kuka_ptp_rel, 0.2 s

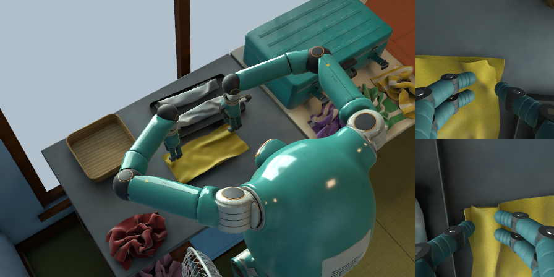R joints 88 36 -85 90 86 -75 -106, 454 -49 829, -3 0 -100, -100 2 3, 22, tips 0 -20 145, 12 19 147, -12 18 147. L joints 70 56 -66 99 -102 84 56, 460 203 830, -2 1 -100, 100 -2 -2, 22, tips 0 20 146, 12 -18 147, -12 -19 147. Torso joints 475. Base. Camera -393 620 2466, 43 -29 -85, -53 -85 2

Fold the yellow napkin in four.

R: PTP_REL {A1 1.74, A2 0.40, A3 -0.01, A4 1.22, A5 1.42, A6 -0.46, A7 3.11}
R: GRIP(22.1)
L: PTP_REL {A1 1.10, A2 0.75, A3 0.69, A4 0.70, A5 1.61, A6 1.05, A7 -2.24}
L: GRIP(21.7)
